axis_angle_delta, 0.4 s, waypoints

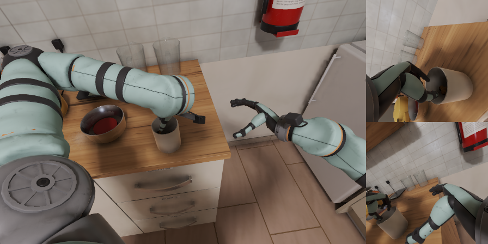R 473 189 126, -48 81 -34, 86 52 0, 81, tips 13 -20 98, 18 99 98, 4 100 99. L 366 361 105, -23 25 -94, -74 -67 0, 17, tips 13 -18 105, 12 -60 106, 6 -36 62. Camera 132 55 496, 50 47 -73, 61 -78 -9

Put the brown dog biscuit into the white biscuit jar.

right position: 0.0 0.0 0.0; thumb: 0.0 0.0 0.0; index: 0.0 0.0 0.0; middle: 0.0 0.0 0.0
left position: 0.3 1.9 7.1; rotation: -0.72 -0.69 0.10 5.0; gripper: 3.1; thumb: 0.0 1.0 0.0; index: 0.0 -1.0 0.0; middle: 0.0 0.0 0.1
